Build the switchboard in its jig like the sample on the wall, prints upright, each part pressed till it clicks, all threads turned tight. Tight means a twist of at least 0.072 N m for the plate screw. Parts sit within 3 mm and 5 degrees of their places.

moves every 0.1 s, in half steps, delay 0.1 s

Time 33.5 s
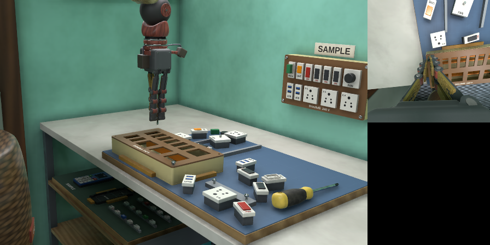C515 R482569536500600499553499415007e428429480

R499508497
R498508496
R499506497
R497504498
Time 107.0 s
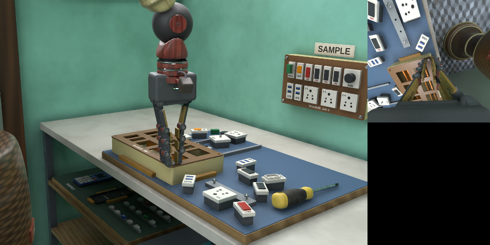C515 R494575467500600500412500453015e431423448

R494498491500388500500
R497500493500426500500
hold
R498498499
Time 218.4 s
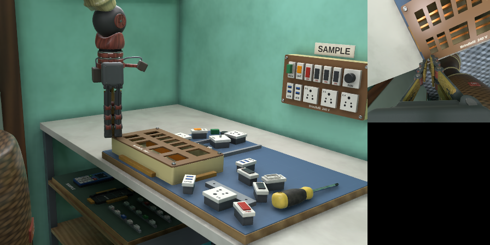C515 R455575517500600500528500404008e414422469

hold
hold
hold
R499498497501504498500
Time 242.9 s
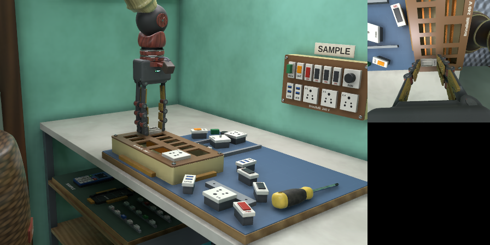C515 R480575527500600500420500440047e428430476

hold
hold
hold
hold
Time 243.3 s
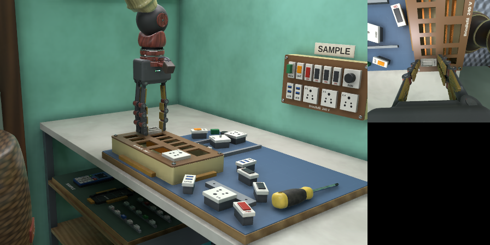C515 R480575527500600500420500440052e427429476

R498492496
R499478497
R499466497
R502470501
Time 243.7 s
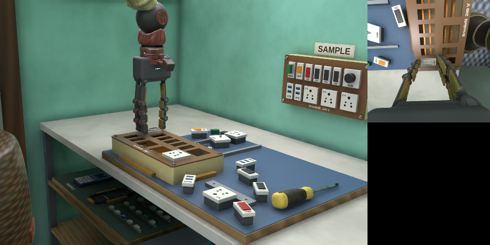C515 R480571527500600500420500440052e426428474

R508484505500504500503
R532494525500514500500
R557498548500524500500
R586502570502534501500
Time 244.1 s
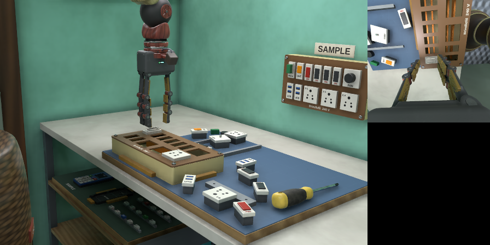C515 R486569532500600500415500447053e430430477

R602504583502542501500
R607506586501544498500
R596506580501540498500
R571504559502530497500
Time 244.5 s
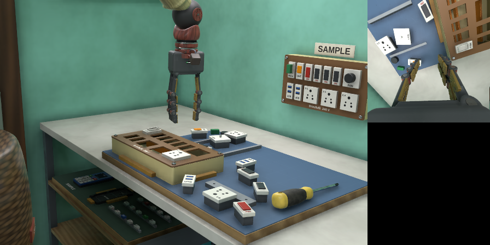C515 R505571547499600499404499471055e440440486

R546500536502520497500
R519496514
hold
hold
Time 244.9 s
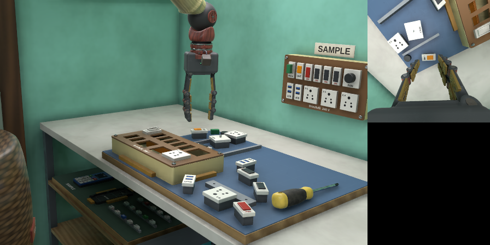C515 R513572554500600500402500482055e446448492

hold
hold
R500510500
R499520502502500501500
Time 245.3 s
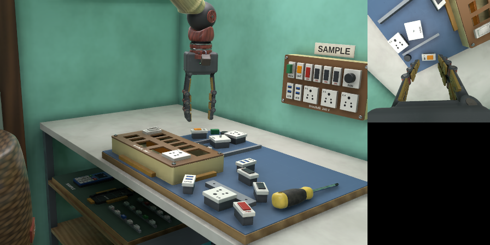C515 R513572554500600500402500482055e446448492

R497528501
R498524499
R499522497500500500500
R499520497
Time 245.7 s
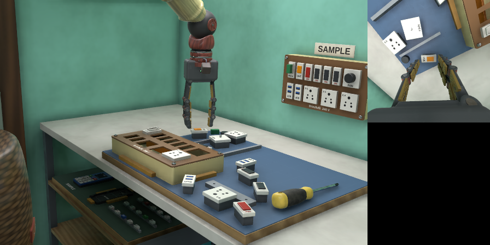C515 R513578555500600500402500482055e448451493

R499514497
hold
hold
R497496498
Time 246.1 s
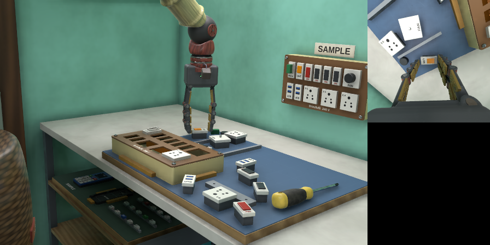C515 R513581555500600500402500482055e449453494

R497498498500500500483
hold
R499496497
hold
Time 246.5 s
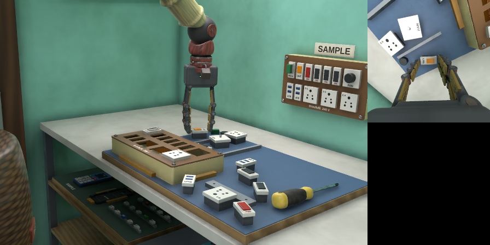C515 R513582555499600500402499482055e449453494

hold
hold
hold
hold
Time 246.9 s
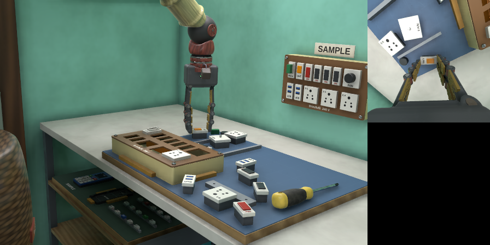C515 R513581555499600500402499482047e449453494

hold
hold
hold
hold
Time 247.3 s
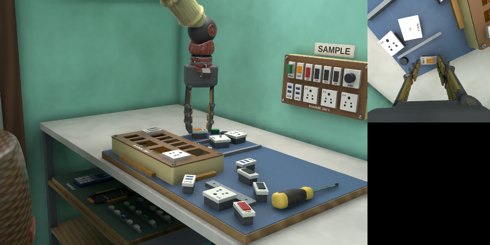C515 R513581555499600500402499482047e449453494

R498472496500502500500
R496446495500508500500
R491418487501522498500
R482414477500540500500
R474436467500564500500
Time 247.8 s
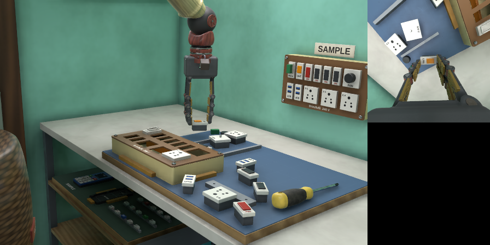C515 R512571553500600500400500492047e444445489

R468470461499582502500
R464494456501596503500
R465498454501602503500
R463496451501604503500
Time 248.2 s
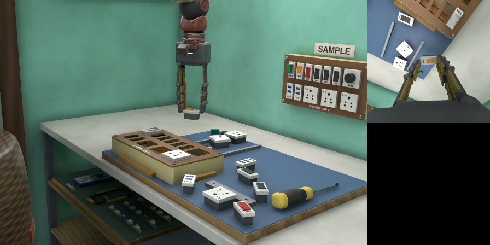C515 R507565547500600500409500541047e440439485

R461496449499604502500
R460496451499604502500
R460498451499604502500
R462498452500604500500
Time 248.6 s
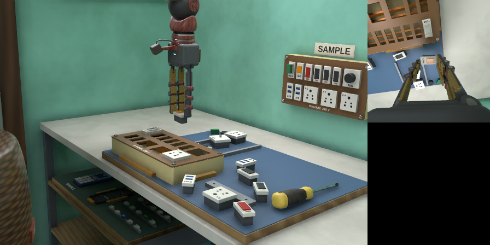C515 R499565537500600500459500591047e435433480

R460496451500604500500
R462494452502604501500
R462496452501602503500
R466498457501592503500
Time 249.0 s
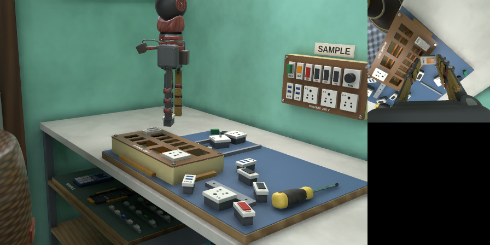C515 R492565528501600500531499595047e430428474

R471498463499578502500
R480498476500554500500
R486496484500534500500
R492496490500516500500
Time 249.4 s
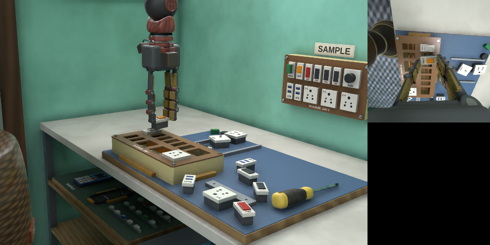C515 R486565521500600500577499563047e426425469

hold
hold
R500496500500500500500
R498496499
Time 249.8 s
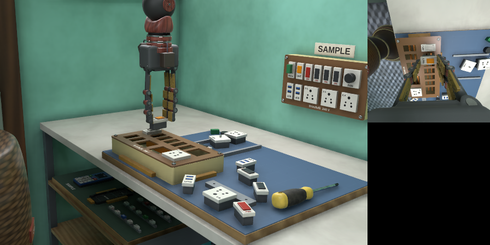C515 R485565520500600500580500560047e426425469

hold
R498504496
R499520497
R499528497
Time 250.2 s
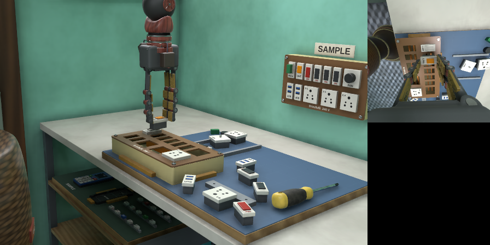C515 R485566520500600500580500560047e427426470

R501526498
R499518497500500500500
R498518496
R498520499
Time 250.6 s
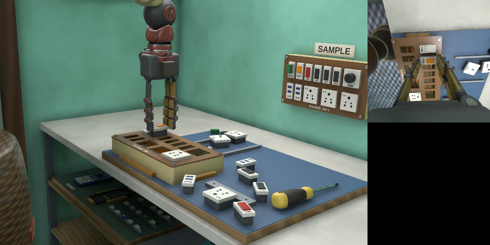C515 R485571520500600500580500560047e429428472

R498520499
R498516499
R498518499
R498522499
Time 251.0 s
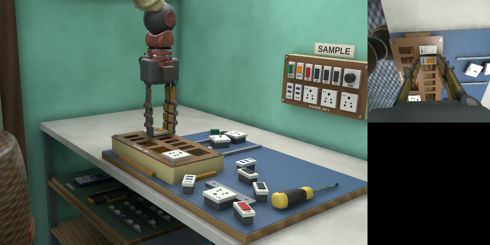C515 R485574520500600500580500560047e430429472

R498524499
R499522497
hold
hold
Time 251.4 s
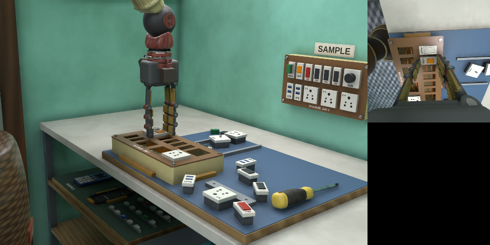C515 R485575520500600500580500560047e431430473

R499508497
R499498497502500501510
R499494497502500501505
hold
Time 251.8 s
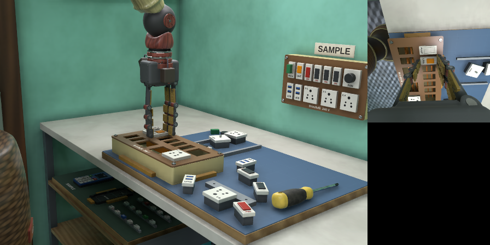C515 R485575520500600500580500560047e430430473

hold
hold
R497494498
R495492497
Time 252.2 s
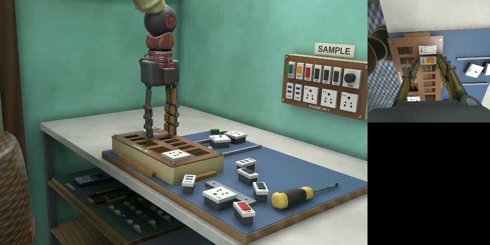C515 R486575520500600500580500560052e430429472

R498476496
R501460491500498500503
R509458475500492500500
R518474452500484500500
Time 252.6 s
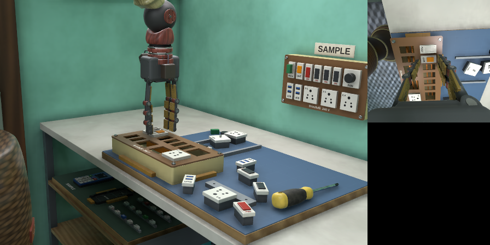C515 R486571520500600500580500560052e428427471

R536488421500472500500
R547498395498464499500
R553502378498458499500
R555502371498456499500
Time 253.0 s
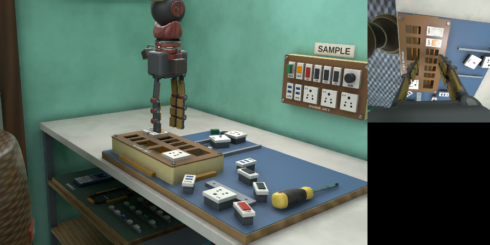C515 R493568503500600500566500575055e430425461

R558502371498456499500
R558504371498456499500
R558506371498454499500
R558508371497454498500
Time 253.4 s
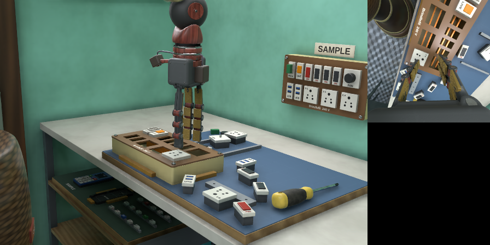C515 R504569481499600501543499590055e435425453

R558508371498456496500
R558506371498456496500
R556504370498454499500
R558502371497454498500
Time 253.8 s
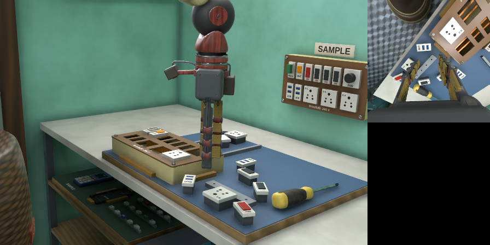C515 R515571455500600501513499599055e441427442

R555504379497458498500
R549502392497464498500
R537500419498472499500
R523498448498482499500
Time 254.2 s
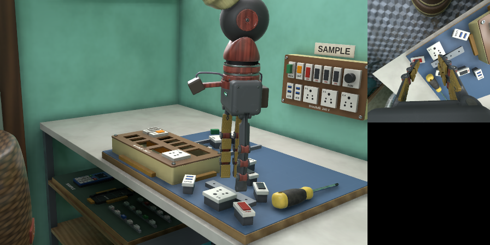C515 R526572431500600501484499599055e449431432

R509498478
hold
R497496501498500499500
hold
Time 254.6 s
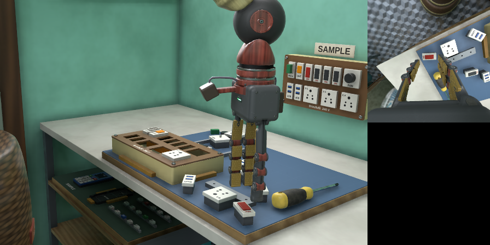C515 R529573424500600501476499597055e451433429

hold
R496508502
R495518504499498502500
R495526504
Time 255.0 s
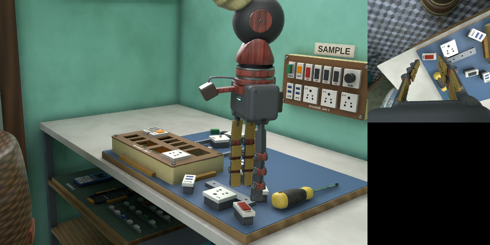C515 R529573424500600501476500597055e451433429

R499524502
R497524501
R497520501
R499512502
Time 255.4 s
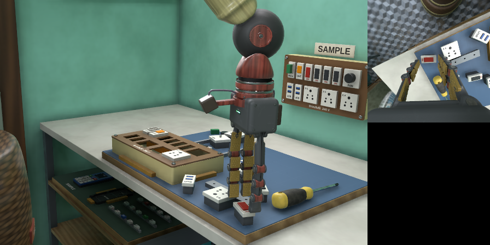C515 R529579424499600500475500597055e454436429

R499504502
hold
R498498499500500500483
hold
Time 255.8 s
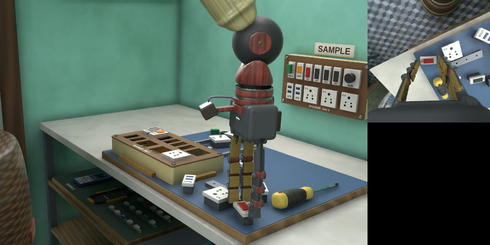C515 R529581425499600500475500597055e455437429

hold
R497496501
hold
hold
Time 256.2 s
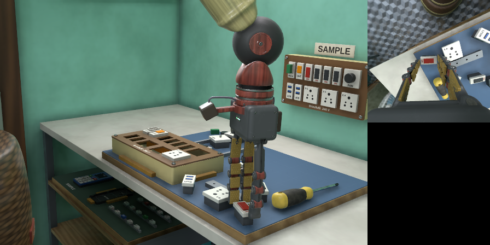C515 R529581424499600500475500597048e455437429

hold
hold
hold
hold
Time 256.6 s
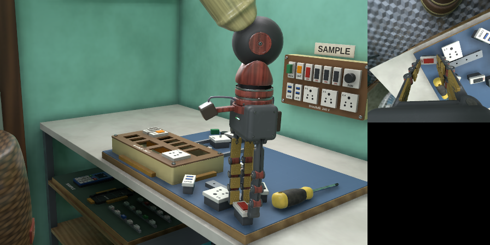C515 R529581424499600500475500597047e455437429

hold
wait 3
R496498502
hold
hold
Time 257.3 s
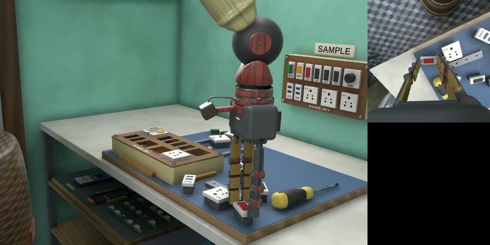C515 R529581425499600500475500597047e455437429

hold
R497474501
R497448501
R499420502
R494416506500502500500
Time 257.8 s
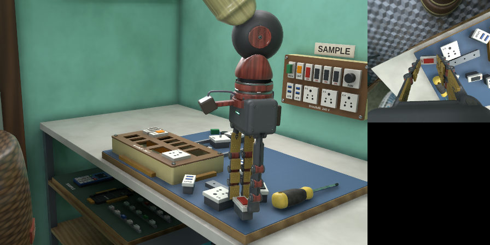C515 R529577425499600500475500597047e452434429

R487438525500510500500
R477472552500520500500
R462494587500532500500
R449496615500542500500
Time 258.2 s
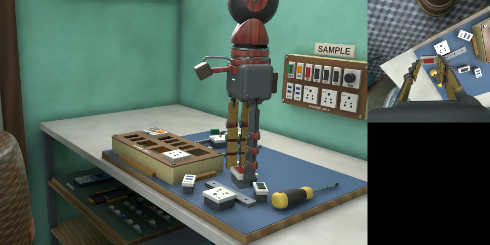C515 R526565430500600500481500598047e446428432

R441496631502548501500
R438496636503550499500
R439498634503552499500
R439496634503552499500
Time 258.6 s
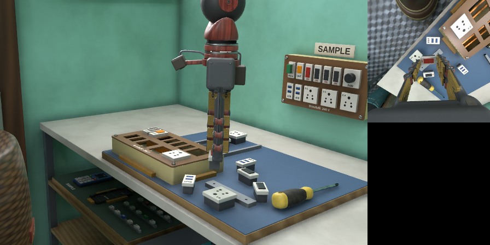C515 R516565454500600499513501599047e439425442

R439496634503552502500
R439498634503552502500
R439498634504552500500
R440498633504550500500
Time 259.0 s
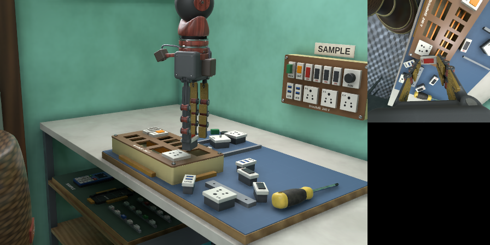C515 R504565482500600499548501588047e433423453

R442496626504548500500
R446496615503544502500
R460496586503534502500
R476496553503522502500
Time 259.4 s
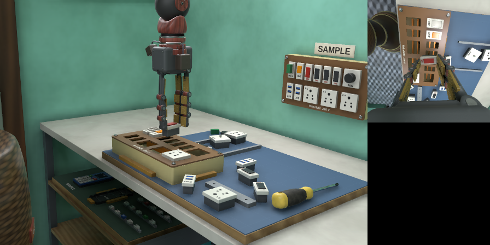C515 R493565508501600499574500567047e428424464

R490496524503510499500
hold
hold
hold
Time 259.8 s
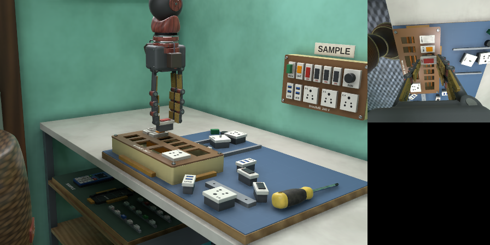C515 R490565515501600500580500559047e427425467

hold
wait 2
R500496496
hold
hold
